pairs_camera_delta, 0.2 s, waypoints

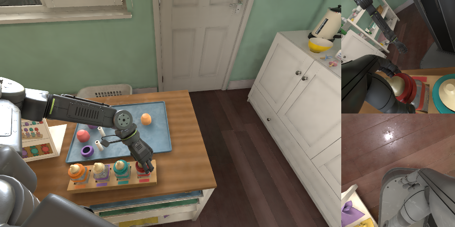R 273 682 684, -46 -14 88, 22 94 27, 81, tips 13 -10 103, 18 89 104, 3 90 105, -11 90 102, -24 88 86. L -109 195 640, -1 66 75, -74 -51 44, 56, tips 13 -5 104, 20 -74 105, 6 -74 105, -9 -34 55, -18 -33 50. Base. Head 22 48. Camera 1470, 0 -67 -74

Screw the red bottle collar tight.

R: position x=+0 y=+0 z=+0 thumb thumb_x=+0 thumb_y=+0 thumb_z=+0 index index_x=+0 index_y=+0 index_z=+0 | L: position x=-1 y=+0 z=+0 rotation rx=-0.1 ry=-22.3 rz=-25.6 thumb thumb_x=+0 thumb_y=+1 thumb_z=+0 index index_x=+0 index_y=+0 index_z=+0 middle middle_x=+0 middle_y=+1 middle_z=+0 ring ring_x=+0 ring_y=+0 ring_z=-1 little little_x=+0 little_y=+0 little_z=+0 | base forward=+0 left=+0 turn_left=+0.0 | head pan=+0.1 tilt=+0.0
